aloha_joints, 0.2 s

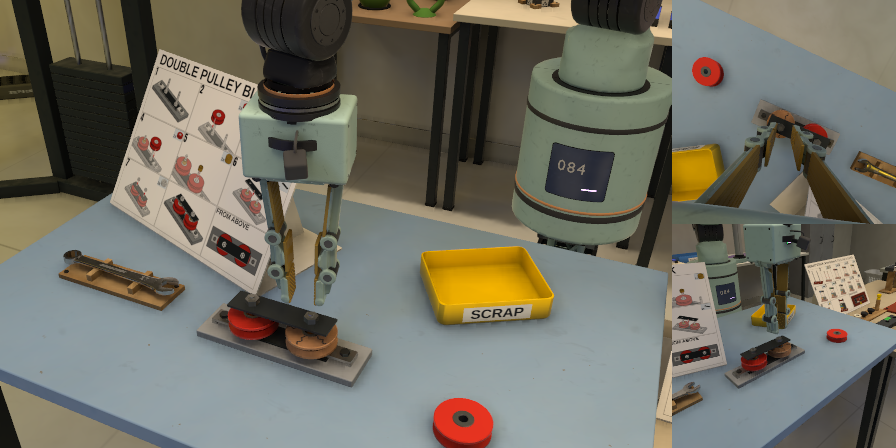R joints 16 49 81 0 51 148, 901 -257 122, 0 0 -100, 26 -96 0, 30. Torso joints 152. Camera 1529 75 635, -78 -36 -52, -42 91 0
[0.287, 0.849, 1.412, -0.002, 0.882, 2.589, 0.17, 0.152]

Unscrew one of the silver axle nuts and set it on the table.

[0.280, 0.857, 1.428, -0.002, 0.858, 2.822, 0.17, 0.152]
